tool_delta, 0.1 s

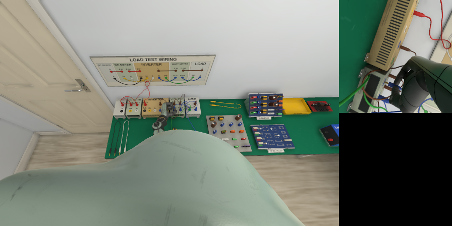R 45 911 546, 81 32 49, -51 0 86, 0, tips 22 44 129, 25 66 131, 8 54 75, -14 52 67. Base. Head 15 61. Camera 1001, 0 88 48, 100 0 0

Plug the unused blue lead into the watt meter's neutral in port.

R503500501500500500501t504522487i505479485m500500500r500500500 B500500500 E501500
